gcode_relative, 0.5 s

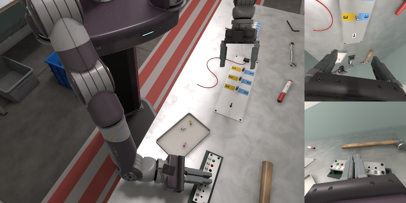R 591 51 60, 52 84 -15, 84 -53 -3, 7. L 318 348 152, 56 -29 -78, 77 54 35, 94. Camera 674 -161 691, -52 25 -82, 44 90 -1

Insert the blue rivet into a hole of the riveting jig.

T1 G91 G1 X-0.3 Y1.0 Z-5.4 A0.3 B0.5 C0.1 S7.1
